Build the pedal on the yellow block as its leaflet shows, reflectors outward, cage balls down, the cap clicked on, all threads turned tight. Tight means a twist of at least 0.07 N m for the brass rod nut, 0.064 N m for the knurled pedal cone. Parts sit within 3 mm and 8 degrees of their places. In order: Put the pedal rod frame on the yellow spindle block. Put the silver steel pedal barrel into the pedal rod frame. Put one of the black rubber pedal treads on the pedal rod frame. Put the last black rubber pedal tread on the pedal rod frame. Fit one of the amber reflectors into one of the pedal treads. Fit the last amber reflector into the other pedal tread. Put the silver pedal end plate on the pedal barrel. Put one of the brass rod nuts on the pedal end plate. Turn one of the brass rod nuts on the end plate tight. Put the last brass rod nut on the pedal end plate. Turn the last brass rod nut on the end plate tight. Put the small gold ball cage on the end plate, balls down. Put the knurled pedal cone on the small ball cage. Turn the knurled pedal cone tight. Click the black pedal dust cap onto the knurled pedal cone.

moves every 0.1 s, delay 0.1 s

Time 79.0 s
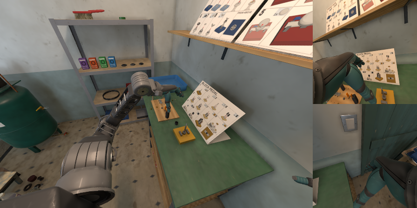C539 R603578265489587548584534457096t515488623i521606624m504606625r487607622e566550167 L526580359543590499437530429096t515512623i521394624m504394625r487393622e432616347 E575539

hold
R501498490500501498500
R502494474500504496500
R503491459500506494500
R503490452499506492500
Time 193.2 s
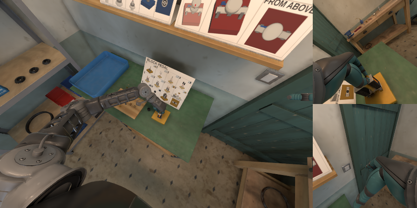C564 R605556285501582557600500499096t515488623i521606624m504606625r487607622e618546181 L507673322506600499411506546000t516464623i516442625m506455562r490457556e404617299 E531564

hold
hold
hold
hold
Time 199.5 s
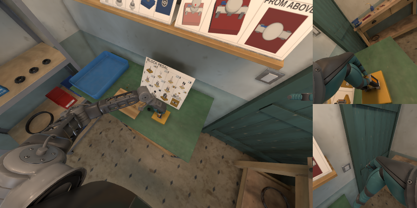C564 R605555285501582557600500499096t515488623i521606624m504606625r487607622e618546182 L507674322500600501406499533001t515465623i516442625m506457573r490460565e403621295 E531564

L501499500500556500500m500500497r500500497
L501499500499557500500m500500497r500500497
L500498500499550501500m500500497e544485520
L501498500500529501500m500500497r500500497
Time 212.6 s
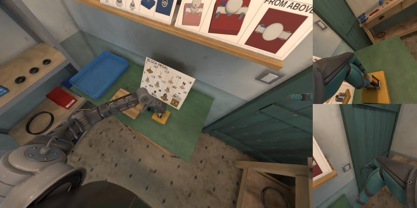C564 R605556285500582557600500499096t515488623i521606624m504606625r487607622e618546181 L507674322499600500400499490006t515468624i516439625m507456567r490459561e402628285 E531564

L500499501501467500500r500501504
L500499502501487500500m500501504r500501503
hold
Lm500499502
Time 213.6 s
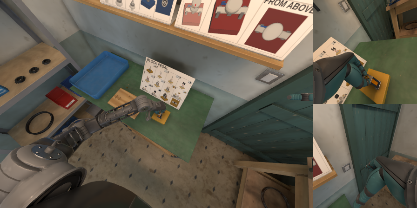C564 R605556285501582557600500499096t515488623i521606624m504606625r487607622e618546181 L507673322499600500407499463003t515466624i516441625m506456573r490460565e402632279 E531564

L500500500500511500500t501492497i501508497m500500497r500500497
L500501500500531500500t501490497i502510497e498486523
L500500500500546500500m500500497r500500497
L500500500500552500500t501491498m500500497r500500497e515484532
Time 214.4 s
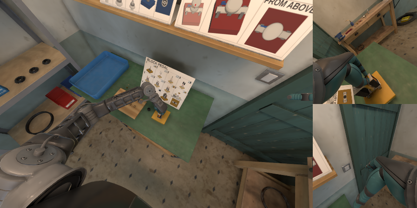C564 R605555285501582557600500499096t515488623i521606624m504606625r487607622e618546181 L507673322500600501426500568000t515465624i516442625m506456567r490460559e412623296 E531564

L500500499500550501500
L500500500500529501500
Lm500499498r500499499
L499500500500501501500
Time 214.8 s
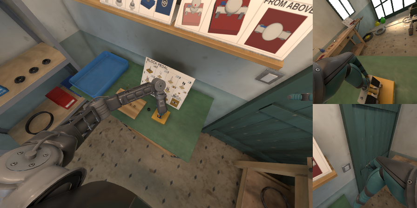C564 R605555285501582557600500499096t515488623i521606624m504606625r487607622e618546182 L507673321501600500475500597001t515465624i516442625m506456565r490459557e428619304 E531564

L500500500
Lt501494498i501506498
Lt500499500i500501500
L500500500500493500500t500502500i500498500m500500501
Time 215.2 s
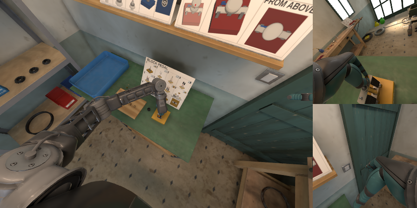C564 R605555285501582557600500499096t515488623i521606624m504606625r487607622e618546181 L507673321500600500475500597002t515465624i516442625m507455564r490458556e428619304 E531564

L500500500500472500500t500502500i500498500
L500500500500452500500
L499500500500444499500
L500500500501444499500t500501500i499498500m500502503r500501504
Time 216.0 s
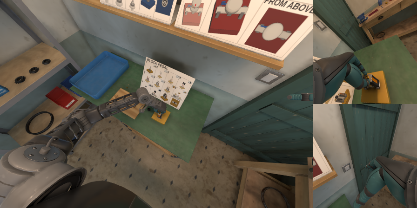C564 R605555285500582557600500499096t515488623i521606624m504606625r487607622e618546181 L507674322499600500400499492005t515468624i515438625m507457569r490459561e401627286 E531564

L501499500501466499500t500501500r500500503
L501499500501486500500m500500502r500500503
L500499502501497500500m500500502
Lm500500502
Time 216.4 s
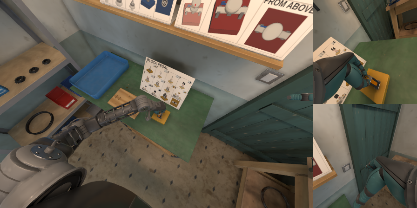C564 R605556285500582557600500499096t515488623i521606624m504606625r487607622e618546181 L507673322499600500407499462006t515469624i515438625m507457571r490460565e402631280 E531564

Lt500498500i500502500m499500503r500500501
Lt500496500i500503500
Lt500499500i500501500
L500501499500501500500t500497499i500503499r500500499
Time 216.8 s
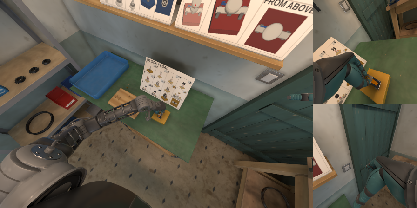C564 R605556285501582557600500499096t515488623i521606624m504606625r487607622e618546181 L507674322499600500407500462003t515467624i516440625m506457574r490460566e401631280 E531564

L500501499500502500500t501494498i501506498m500500497r500500497
L500500500500518500500t501492498i501507498
L500500500500539500500t501495499i501504499m500500497r500500497
L500500501500549500500t501494499i501505499m500500497r500500497e509481533
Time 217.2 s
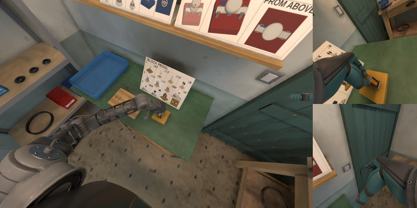C564 R605556285501582557600500499096t515488623i521606624m504606625r487607622e618546181 L507674322499600501400499490000t515465623i516442625m506457571r490460563e401626286 E531564

L500500500500551500500t500494498i501506498m500500497r500500497
L501500499500553500500t500493497i501508497m500500497r500500497
L500500500499556500500t500492497m500500497r500499497
L501500499499557501500i501508497m500500497
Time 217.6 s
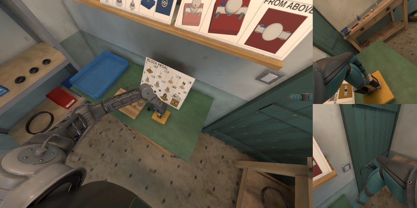C564 R605556285501582557600500499096t515488623i521606624m504606625r487607622e618546181 L507674322500600501424499565000t516464623i516443624m506456567r490459559e412621298 E531564

L501499499499557501500m500500497r500499498
L500499500499544501500m500500497r500499498
L500499500500522501500
Lt499493498i501506498m500499498r499499499
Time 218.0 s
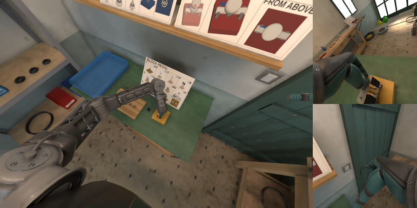C564 R605556285501582557600500499096t515488623i521606624m504606625r487607622e618546181 L507674321500600500475500597000t516465623i516443624m506456564r490458556e427618305 E531564

Lt499494499i501505499
Lt499498500i500502500m500499500
Lt500499500i500501500
L500500500500499500500t500500499i500501499m500501500r501500500
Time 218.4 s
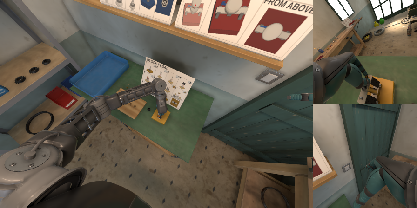C564 R605556285501582557600500499096t515488623i521606624m504606625r487607622e618546181 L507674321500600500476500597002t515465624i516442625m506455563r489457556e428618305 E531564

L500500500500486500500t500501499i500500499m500501500
L500500500500464500500
L499501500500449499500
L499500500500444499500
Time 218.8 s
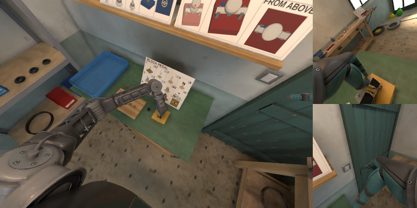C564 R605556285500582557600500499096t515488623i521606624m504606625r487607622e618546181 L507674322499600501443499582003t515467623i516441624m506456563r490457556e422620302 E531564

L500500501500444499500t501499500
L500500500500445499500t500500501i500499500m500500511r500502510e466512471
L500500500500446499500t501496499i501504499m500500509r500502508e478521462
L501500500500447499500t501494498i501507498m500500502r500500502e490524459
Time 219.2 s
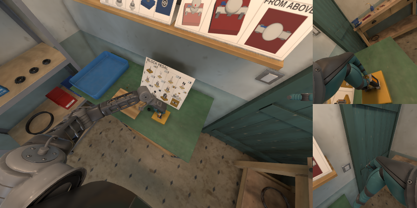C564 R605555285500582557600500499096t515488623i521606624m504606625r487607622e618546181 L507674322499600500401499514003t515466623i516440624m506457569r490459561e404624292 E531564

L501499500501455500500t500503501i499496501m500500502r500500503
L500498501501474500500m500500502
L500499501t500504502i499494502m500501503
Lt500501501i500498501m500500502
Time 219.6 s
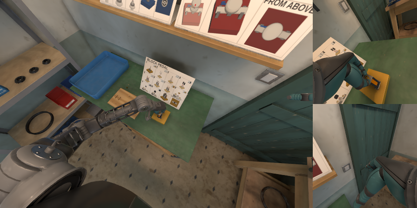C564 R605556285500582557600500499096t515488623i521606624m504606625r487607622e618546181 L507673322499600500407499462007t515469624i515437625m506457573r490460566e402632278 E531564

hold
Li500501499
Lt500495499i500504499
Lt500494499i500505499
Lt500498499i500501500
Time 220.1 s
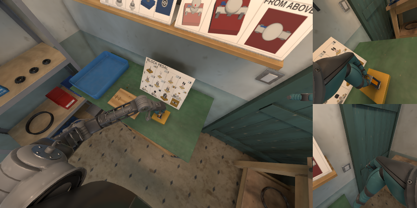C564 R605556285501582557600500499096t515488623i521606624m504606625r487607622e618546181 L507674322499600500407499462003t515466624i516440625m506457574r490459566e402632278 E531564

Lt500498499i500501500
L500500500500502500500t501494498i501504498m500500498r500500498
L500500499500517500500t500495499i500503499m500500497r500500497
L500501499500537500500m500500497
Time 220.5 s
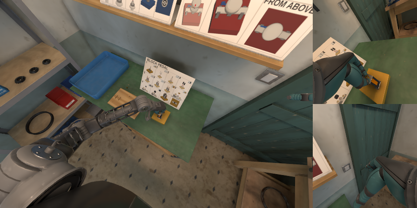C564 R605556285501582557600500499096t515488623i521606624m504606625r487607622e618546182 L507674322499600500404499472001t515464624i516441625m506456572r490459564e402630281 E531564

L500500501500549500500i500503499m500500497r500500497e507482532
L500500501500553499500t501496499i501504499m500500497r500500497
L501500499499555499500t500494498i501506498m500500497
L501499499499556500500t500493498i501507498m500500497r500500497
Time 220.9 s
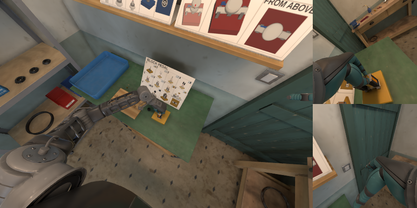C564 R605556285501582557600500499096t515488623i521606624m504606625r487607622e618546181 L507674322500600501407499538000t515464624i516441625m507456569r490459561e405625291 E531564

L501500499500557501500t500492497m500500497
L501500499500557501500t500491497i501508497m500500497r500499497
L500499499499544501500t501491497m500500497
L500499500499521501500m500500497
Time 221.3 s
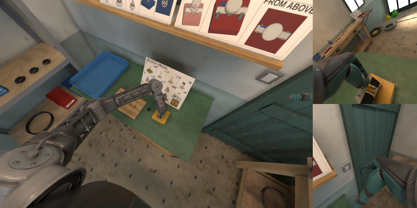C564 R605556285501582557600500499096t515488623i521606624m504606625r487607622e618546181 L507674322501600501465500594000t515463624i516442624m507456566r490459558e423620302 E531564

L500500499500506501500t501493498i501506498m500499498r499499498
Lt500496499i500503499r499499499
L500499500t500497500i500502500m500500501r500499500
Lt500498500i500501500m500500501r500500501
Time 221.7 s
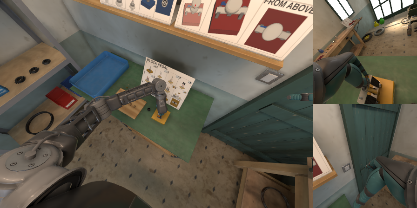C564 R605556285501582557600500499096t515488623i521606624m504606625r487607622e618546181 L507674321500600500476500597001t515464624i516442624m507455563r490458556e428619304 E531564

L500500500500499500500t500499500i500501500m500501500
L500500500500486500500t500501499i500500499r500501500
L500500500500464500500
L499501500500449500500
L499501500500444499500
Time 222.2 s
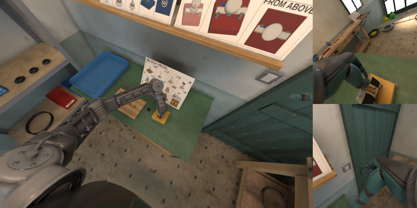C564 R605556285501582557600500499096t515488623i521606624m504606625r487607622e618546181 L507674322500600500452499588002t515465624i516441624m507456563r490458557e422620302 E531564

L500500500501444499500
L500499500501446499500t500499500e465509473
L500499500500448499500i500501500
L500500500500449499500e485516469
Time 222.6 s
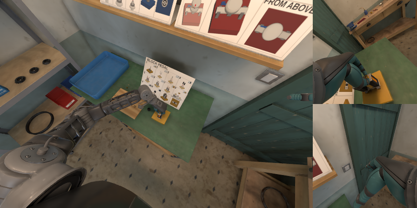C564 R605556285500582557600500499096t515488623i521606624m504606625r487607622e618546181 L507674322499600501401499515002t515466623i516440624m507456563r490458557e402626288 E531564

L501500500501454499500
L501500500501472499500m500499500
L500499501500490500500t501499500
hold
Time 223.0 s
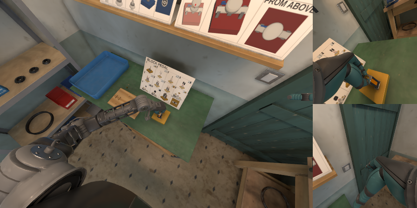C564 R605555285500582557600500499096t515488623i521606624m504606625r487607622e618546182 L507674322500600500407500462003t515466624i516440624m507456563r490458557e401631280 E531564

L501500500501500500500
Lt501498500
hold
L500500500t500501500i500500501m499501508r500501507
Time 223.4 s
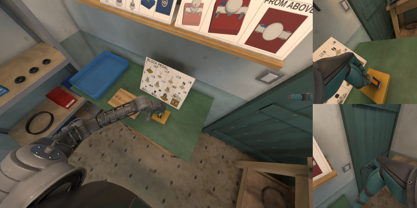C564 R605555285501582557600500499096t515488623i521606624m504606625r487607622e618546181 L507673322499600501408500462003t515466624i516440624m507455563r490458557e401631280 E531564

Lt500498499i500499500m499501511r500501509
Lt500495499i500502500m500500507r500501505
L500501500500501500500t500495499i500502499m500499500r500500499
L500501500500503500500m500500497
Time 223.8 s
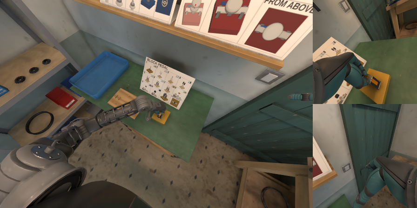C564 R605555285500582557600500499096t515488623i521606624m504606625r487607622e618546181 L507674322499600501407500462002t515465624i516440625m506456572r490460564e401631280 E531564

L501500500500518500500t500496499i500503499m500500497r500499497
L500500500500538500500m500500497
L499500501500549500500t501495499m500500497r500499498e509481532
L500500500500552500500t501494499i501504499r500499498
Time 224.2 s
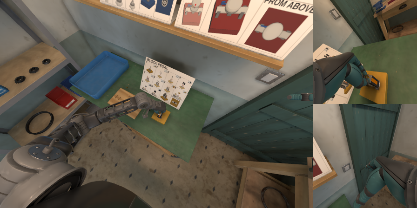C564 R605555285501582557600500499096t515488623i521606624m504606625r487607622e618546182 L507674322499600501400499490001t515464624i516441625m506456569r490459561e401626286 E531564

L501500498499553500500t501494498i501506498m500500497r500499498
L500500500499555500500t500493498i501507498r500499497
L501500499499557501500t500492497i501508497m500500497
L501500499500557501500i501509497m500499498
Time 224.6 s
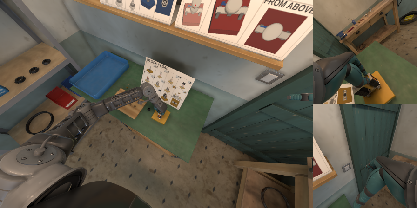C564 R605556285501582557600500499096t515488623i521606624m504606625r487607622e618546181 L507674322500600501431500572000t515463624i516441625m507456565r490457557e418620301 E531564

L500500500500544501500t501492497m500499498
L499499500499521501500r500500499
Lt501493498i501507498
Lt500496499i500503499
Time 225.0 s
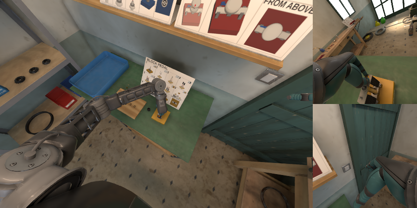C564 R605556285501582557600500499096t515488623i521606624m504606625r487607622e618546181 L507674321500600500475500597000t515463623i516442624m507455563r490457556e428618305 E531564

L501500500501500500500t500497500i500502500m500501502r500500501
Lm500501503r500501502
L500500500500500500500r500501503
Lt501495499i501504499m500500502
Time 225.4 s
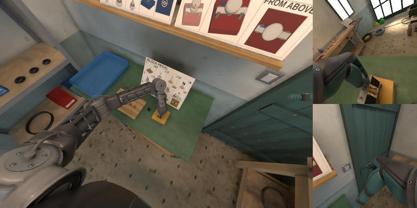C564 R605556285501582557600500499096t515488623i521606624m504606625r487607622e618546181 L507674322500600500475500597000t515464624i516441625m507456565r490458557e428618305 E531564

Lt500497499i500502499
L499501498t500499500i500501500m500500499r500500499
L499501498500491500500t500502500i500498500
L500501499500469500500t500503500i500497500
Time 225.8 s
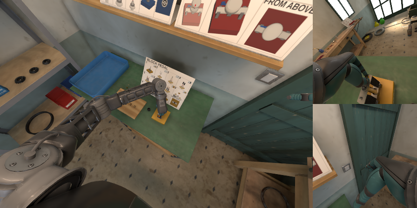C564 R605556285501582557600500499096t515488623i521606624m504606625r487607622e618546181 L507674321500600500475500597001t515464624i516441625m507456566r490458559e428618305 E531564

L500501499500451499500
L499500500500444499500i499500500
L499499500500444499500i500501500
L500499500500445499500i500501500e463509473
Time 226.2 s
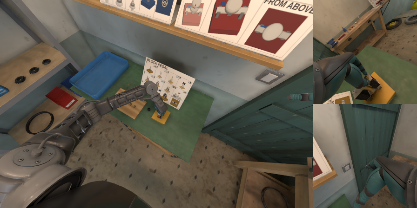C564 R605556285500582557600500499096t515488623i521606624m504606625r487607622e618546181 L507674321499600500417499556005t515467625i515439625m507456565r490458558e408622295 E531564

L501499500500446499500t500501500m500500502r500501503e476519463
L501499500500447499500i500499500m500500504r500501505e488524459
L501499500500451499500r500501506
L500499502501469499500r500500505
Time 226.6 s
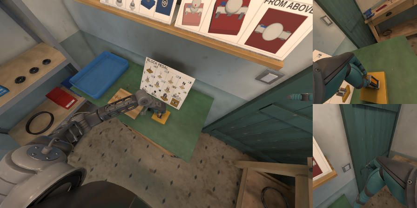C564 R605556285500582557600500499096t515488623i521606624m504606625r487607622e618546181 L507674321499600499401499489006t515468624i516439625m507456567r490459560e402629284 E531564

Lm500500502r500500503
L500499501501498500500r500500502
Lm499500502
Lm499500502
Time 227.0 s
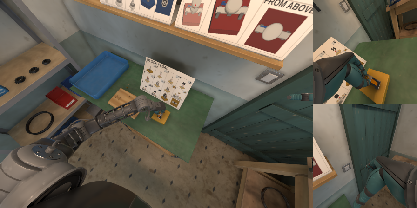C564 R605556285500582557600500499096t515488623i521606624m504606625r487607622e618546181 L507674322500600500407500462006t515468624i516438625m507456570r490460566e402632278 E531564

Lt500497500i500503500m500500504
Lm500500504
L500501500t500499500i499500500
L501501500500501500500t500495498i500503499m499500500r500500499
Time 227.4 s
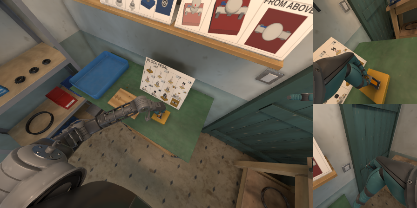C564 R605556285501582557600500499096t515488623i521606624m504606625r487607622e618546181 L507674322500600500407500462003t515467625i516440625m506457574r490460566e402632278 E531564

L501500500500505500500t501491497i501507498m500500497r500500497
L500500500500523500500t501489496i501509497
L500500500500542500500t501490497m500500497r500500497e501482531
L499499501500551500500i501508497m500500497r500500497
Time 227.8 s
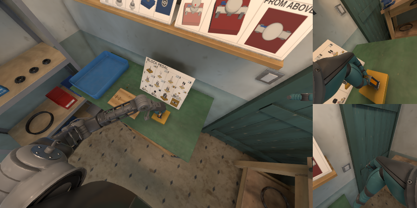C564 R605556285501582557600500499096t515488623i521606624m504606625r487607622e618546182 L507674321500600500403500477000t515464624i516442625m506456572r490460563e401630282 E531564

L500499500500553500500m500500497
L501500500500555500500m500500497r500500497
L501500499499557500500m500500497
L501499499499557501500m500500497r500499497
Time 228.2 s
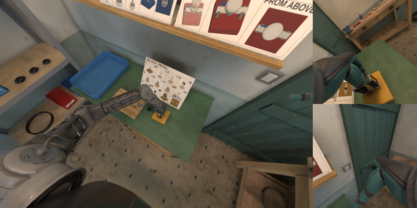C564 R605555285501582557600500499096t515488623i521606624m504606625r487607622e618546182 L507674322500600501421500561000t516464624i516442624m506456568r490459560e414622298 E531564

L500500499499556501500
L500500499499538501500t499491497m500500497r500499498
L500499499499516501500
Lt499493498i501506498m500499498r500499499
